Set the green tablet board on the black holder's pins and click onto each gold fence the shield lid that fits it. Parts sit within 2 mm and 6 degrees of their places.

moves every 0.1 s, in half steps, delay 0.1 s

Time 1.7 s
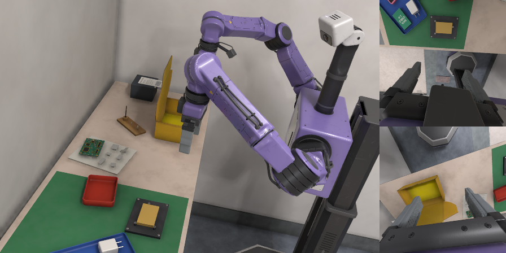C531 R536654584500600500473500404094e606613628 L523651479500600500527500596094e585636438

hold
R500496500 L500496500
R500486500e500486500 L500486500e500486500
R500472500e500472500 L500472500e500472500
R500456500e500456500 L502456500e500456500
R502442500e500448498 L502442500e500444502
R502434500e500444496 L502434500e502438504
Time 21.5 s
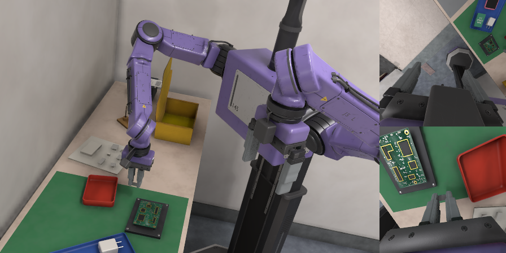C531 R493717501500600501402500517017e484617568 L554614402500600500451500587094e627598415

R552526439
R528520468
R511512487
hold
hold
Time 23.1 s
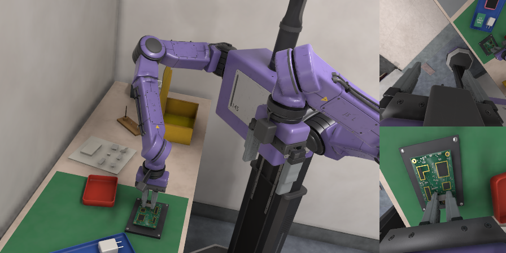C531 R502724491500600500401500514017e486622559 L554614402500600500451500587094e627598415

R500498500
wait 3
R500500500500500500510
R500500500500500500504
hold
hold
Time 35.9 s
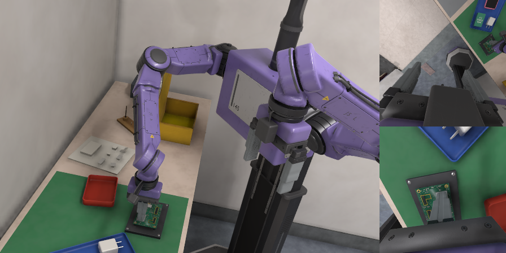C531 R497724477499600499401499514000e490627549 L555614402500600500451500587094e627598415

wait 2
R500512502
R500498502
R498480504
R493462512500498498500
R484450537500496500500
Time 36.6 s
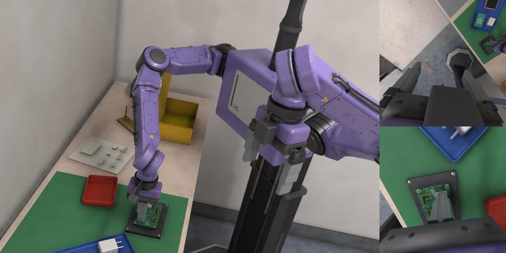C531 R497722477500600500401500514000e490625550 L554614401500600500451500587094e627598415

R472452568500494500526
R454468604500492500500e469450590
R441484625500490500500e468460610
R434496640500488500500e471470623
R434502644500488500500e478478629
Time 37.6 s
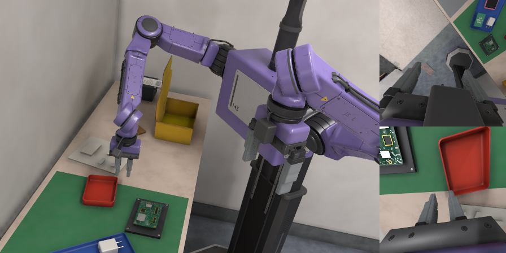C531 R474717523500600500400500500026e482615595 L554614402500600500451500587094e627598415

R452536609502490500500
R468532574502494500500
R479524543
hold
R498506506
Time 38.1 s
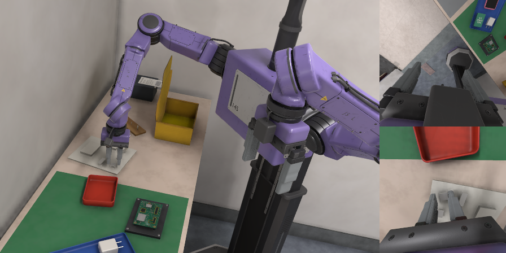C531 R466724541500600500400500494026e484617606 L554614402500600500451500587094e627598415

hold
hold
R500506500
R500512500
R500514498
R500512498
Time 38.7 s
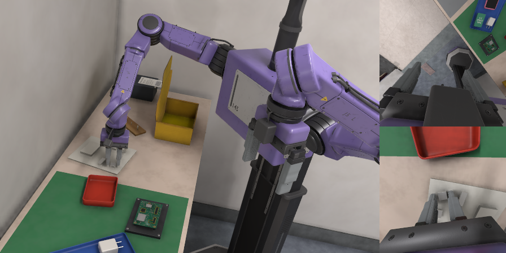C531 R466725542500600500400500494026e483618605 L554614402500600500451500587094e627598415

hold
hold
hold
hold
R500500500500498500474
hold
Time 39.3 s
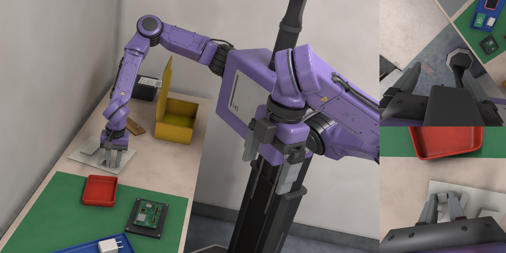C531 R466726542500600500400500494018e483619605 L554614402500600500451500587094e627598415

hold
hold
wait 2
R500488502
R502476498
R509462486500502500500
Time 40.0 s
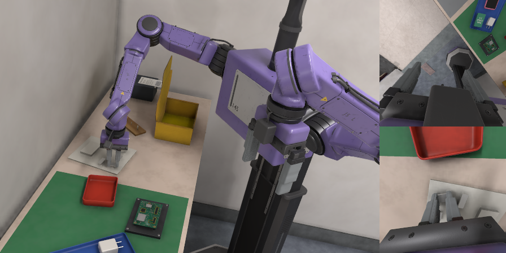C531 R465725542500600500400500493018e483618605 L554614402500600500451500587094e627598415

R520454465500504500500
R538454432500508500500
R552460401500510500500
R565474378500512500500
R572488368500512500500
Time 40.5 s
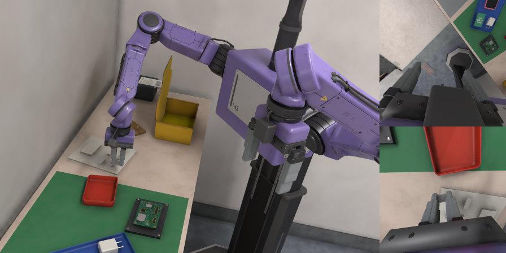C531 R473716528500600500400500499018e482614596 L554614402500600500451500587094e627598415

R574500364500514500500
R574506364498514500500
R574514364498514500500
R574520366498514500500
R567524378498512500500
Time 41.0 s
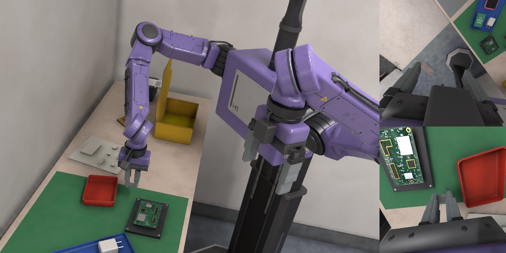C531 R489718500500600501400500509018e483618570 L554614402500600500451500587094e627598415

R558524393498510500500
R540520426498508500500
R523516457
hold
R500504496
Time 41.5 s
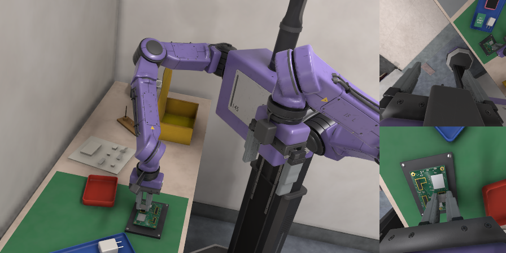C531 R498722485500600500401500514018e487623556 L554614401500600500451500587094e627598415

hold
hold
hold
R500506500
R500510502
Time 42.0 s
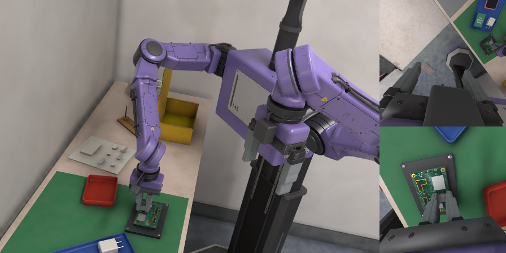C531 R498722485500600500401500514018e487624556 L554614401500600500451500587094e627598415

R502512502
R500510502
hold
R500504500
hold
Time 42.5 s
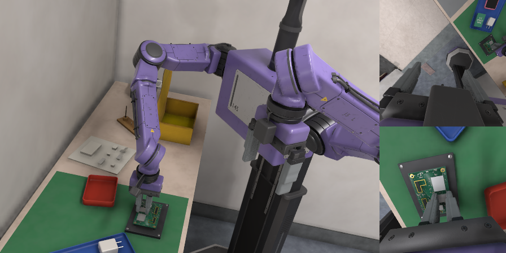C531 R498724485500600500401500514018e487625556 L554614402500600500451500587094e627598415

hold
hold
R500502500500500500510
R500502500500500500506
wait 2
R500498502
R500492502
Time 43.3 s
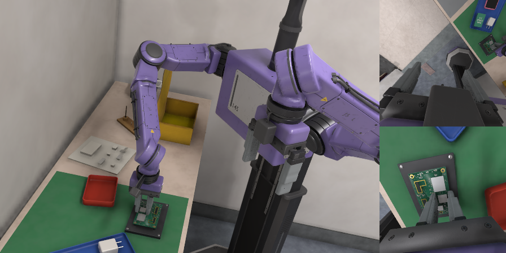C531 R498724485500600500401500514024e487625556 L554614402500600500451500587094e627598415

R500486500
R500486500
hold
hold
hold
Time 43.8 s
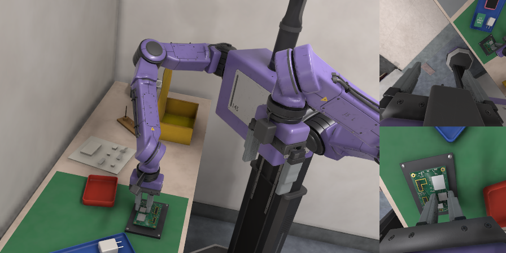C531 R498722485500600500401500514024e487624556 L554614402500600500451500587094e627598415

R500498500500500500476
hold
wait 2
R500502500
R500506500
R500512500
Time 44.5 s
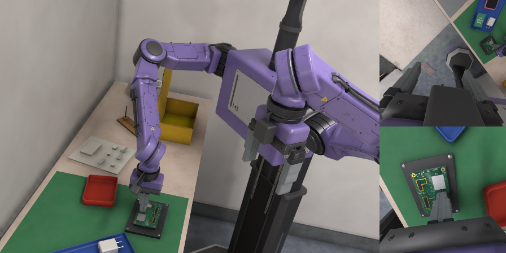C531 R498722485500600500401500514000e487624556 L554614402500600500451500587094e627598415

R500518502
R500520502
R500520502
R500524502
R500526502
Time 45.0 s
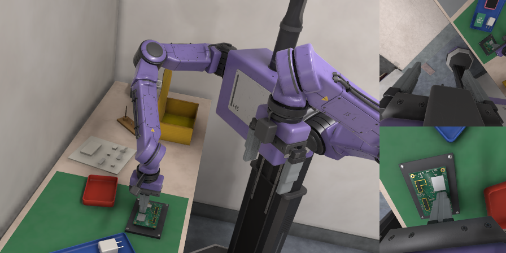C531 R498723485500600500401500514000e487625556 L554614402500600500451500587094e627598415

hold
hold
R500526502
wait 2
R500512502
R500498502
R498480504500496498500
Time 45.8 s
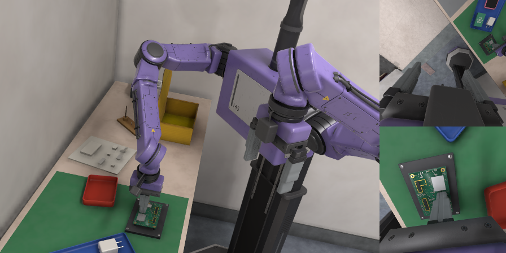C531 R498724485499600500401499514000e487625556 L554614402500600500451500587094e627598415

R493460512500492500500
R476448535500478500500
R458450564500460500540
R436468596500440500540
R419486618500426500533
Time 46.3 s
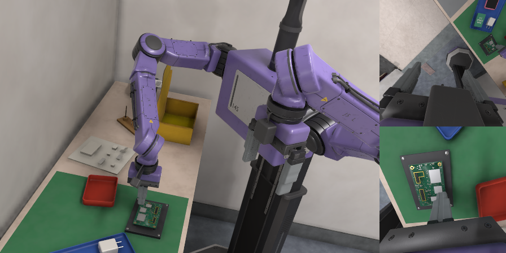C531 R493716491500600500400500499025e484618566 L554614402500600500451500587094e627598415

R410498631500418500500
R408502633502414500500
R410504635502412500500
R410512635502412500500
R410522635502412500500
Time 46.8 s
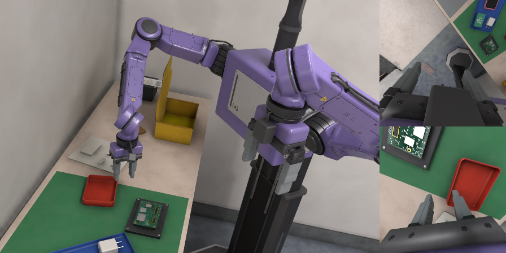C531 R474715517500600499417499444043e482614590 L554614402500600500451500587094e627598415

R410532633502414500500
R417536619502422500500
R430538600500434500500
R454532569500456500500
R476524539500474500500
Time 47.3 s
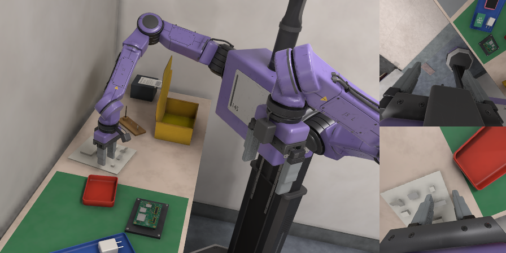C531 R457722542500600499460499408043e483617605 L554614402500600500451500587094e627598415

R489514515
R496506504502496500500
hold
hold
hold
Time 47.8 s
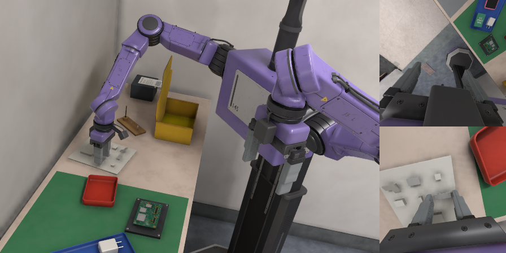C531 R455724545500600500467500406043e483618606 L554614402500600500451500587094e627598415

R500504500
R500510500
R500512500
R500512500
hold
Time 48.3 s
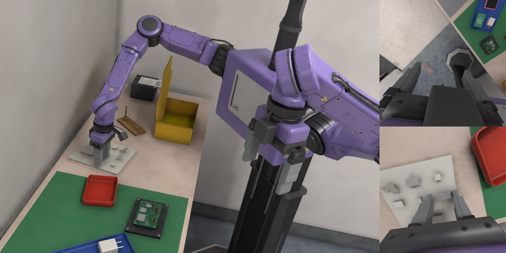C531 R455726545500600500467500406043e483619605 L554614402500600500451500587094e627598415

hold
hold
hold
R500500498500500500460
R500500498500500500460
R500500500500500500465
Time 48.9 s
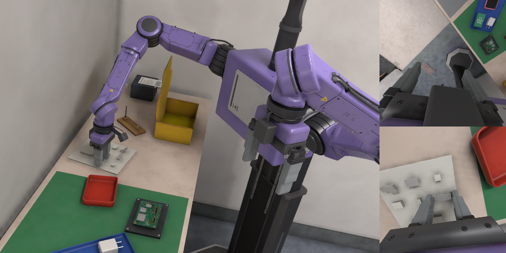C531 R455726545500600500467500406035e483619605 L554614402500600500451500587094e627598415

hold
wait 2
R500486500
R502472498
R511456487500498500500
R526448473
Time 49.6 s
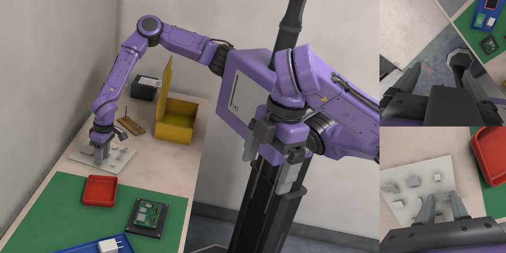C531 R455724545500600500467500406035e484618606 L554614402500600500451500587094e627598415

R549446445500494500500
R571454418500492500500
R592470395500490500500
R601484384500490500500
R607496380500488498500
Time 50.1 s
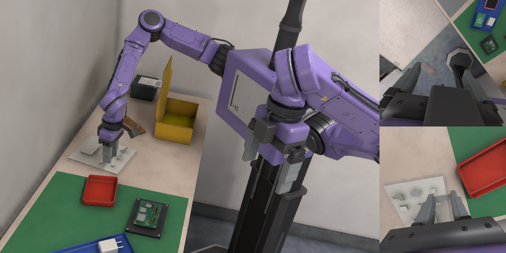C531 R467714531500600500471500404035e483612597 L554614402500600500451500587094e627598415

R607500378500488498500
R609504378498488498500
R609510378498488500500
R609518378498488500500
R605526380498488500500e524526371
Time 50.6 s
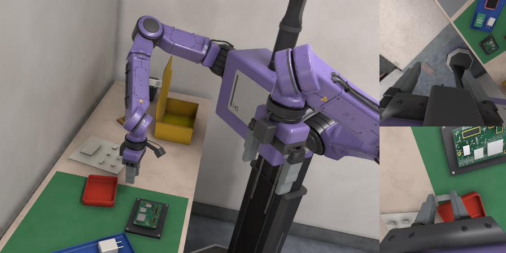C531 R490715506500600501480501402035e483614573 L554614402500600500451500587094e627598415

R594530391498490500500
R579532410498492500500
R554526439498494500500
R528520468
R509512486
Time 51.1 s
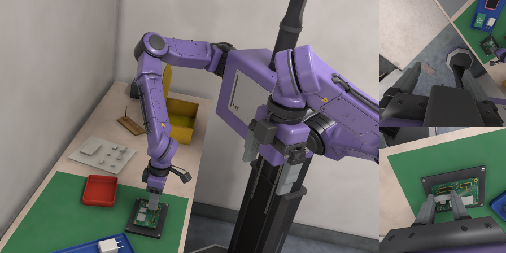C531 R508721487500600501486501401035e489619554 L554614401500600500451500587094e627598415

hold
R500502500
hold
hold
R500504500
R500510500
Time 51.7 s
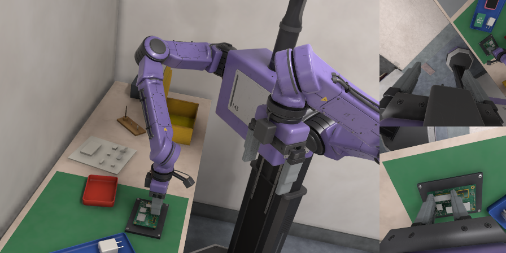C531 R508722486500600500486500401035e489620553 L554614401500600500451500587094e627598415

R500512500
R498512500
R498506500
hold
hold
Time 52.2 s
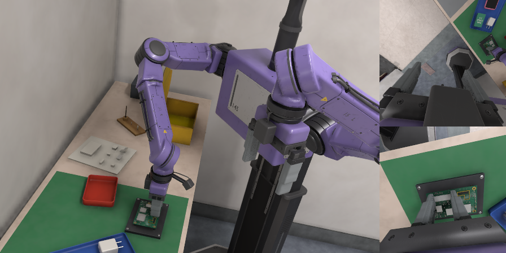C531 R508724486500600500486500401035e489621553 L554614402500600500451500587094e627598415

hold
R500502502500500500510
R500502502500500500505
hold
R500502500
R500496500
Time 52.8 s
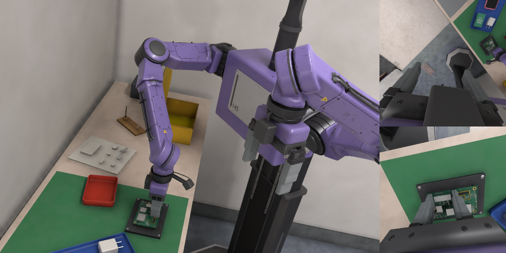C531 R508724486500600500486500401040e489621553 L554614402500600500451500587094e627598415

R500488500
R500486500
R500488500
R502494500
hold
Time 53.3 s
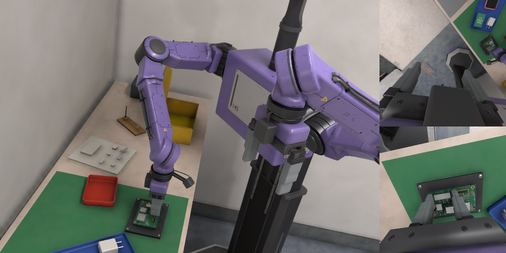C531 R508722486500600500486500401040e489620553 L554614402500600500451500587094e627598415

hold
R500498500500500500460
hold
R500500500
hold
hold
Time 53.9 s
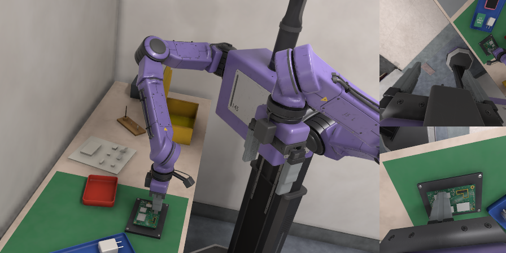C531 R508722486500600500486500401000e489620553 L554614402500600500451500587094e627598415

R500504500
R500508500
R500514500
R500518500
R500518500
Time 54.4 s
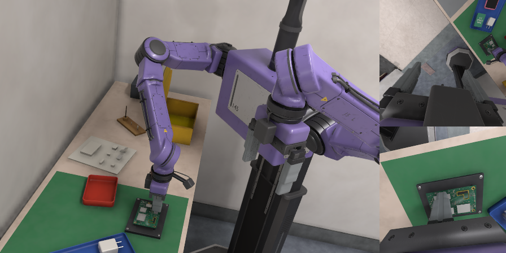C531 R508723486500600500486500401000e489621553 L554614402500600500451500587094e627598415

R500522500
R500524502
R500526502
R498502498500500500510
R498502498500500500505
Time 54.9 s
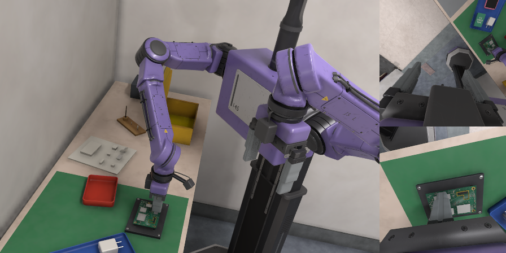C531 R508724486500600500486500401009e489621553 L554614402500600500451500587094e627598415

R498502500
hold
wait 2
R498500500
R498490500
R498478500
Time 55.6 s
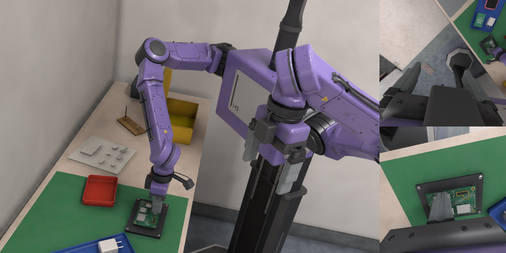C531 R508723486500600500486500401000e489621553 L554614402500600500451500587094e627598415

R498462502
R494454508
R477452523500502500500
R456458541500504500535
R430474568500506498500
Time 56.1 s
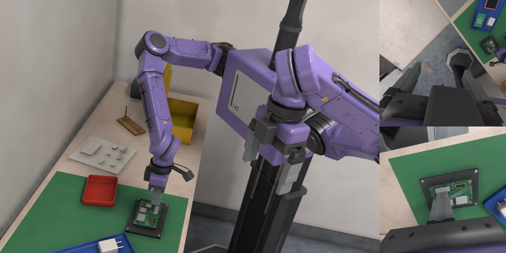C531 R505715489499600499485499401006e488615558 L554614401500600500451500587094e627598415

R411488591500508498500
R398496608500508498500
R397500620500508498500
R404500629500508498500
R416500635500510498500
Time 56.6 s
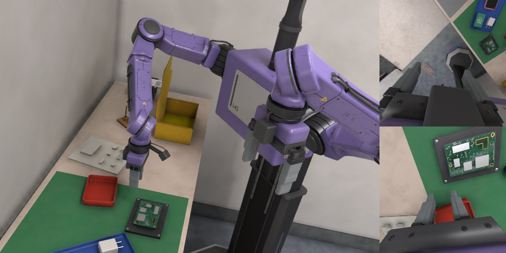C531 R485713510501600499480499402035e482612581 L554614402500600500451500587094e627598415

R430500644502510498500
R441502651502510498500
R455506656502510498500
R469514658500510498500
R481526659500508498500
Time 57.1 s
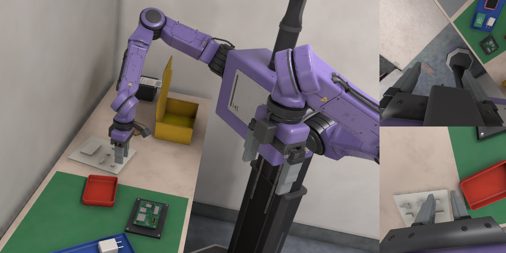C531 R472714540502600499473499404035e486612609 L554614402500600500451500587094e627598415

R489538654500508500500
R496544632502506500500
R500546604502506500500
R500538566
R498530538
